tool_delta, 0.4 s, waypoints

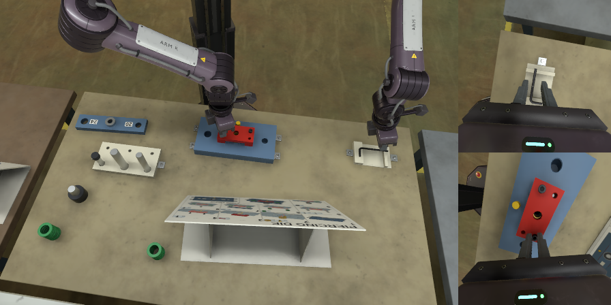R -27 825 510, -1 100 0, 32 0 -95, 10. L 474 833 472, 34 94 -2, -6 0 -100, 26. Base. Camera 902, 0 89 47, 100 1 0

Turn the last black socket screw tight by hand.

R500499501500500601490 L500500500500500500500 B500500500
